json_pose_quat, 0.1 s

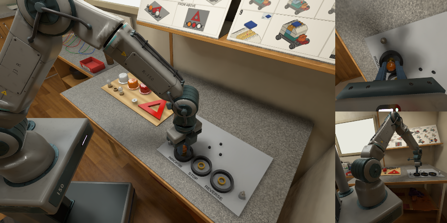R 571 81 822, -1 0 -100, 79 61 -1, 23. Base. Camera 558 -289 1355, -7 73 -68, 100 5 -5
{"arm": {"position": [0.571, 0.081, 0.822], "rotation": [0.005, -0.443, -0.896, 0.002], "gripper": 0.023}, "base": [0.000, 0.000, 0.000]}

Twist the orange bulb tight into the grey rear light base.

{"arm": {"position": [0.572, 0.080, 0.822], "rotation": [0.000, -0.540, -0.842, 0.005], "gripper": 0.021}}
